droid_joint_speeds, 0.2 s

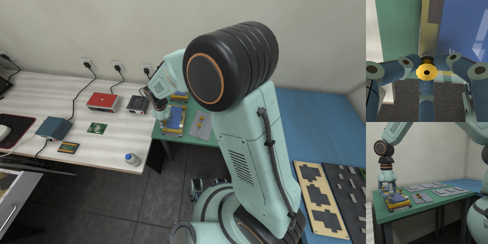R joints -38 33 101 -8 40 168, 382 316 890, 0 0 -100, -56 -83 0, 18, tips 0 -16 146, 14 9 146, -16 9 146. Torso joints 271. Base. Camera 39 210 1503, 49 0 -87, -1 -100 0

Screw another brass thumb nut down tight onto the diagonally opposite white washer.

[-0.01, -0.01, 0.02, 0.00, -0.01, -1.29, 0.96, 0.000, -0.051, 0.025, 0.069, 0.026, 0.030, -0.071, 0.039, 0.035, 0.000, 0.000, 0.000, 0.00]
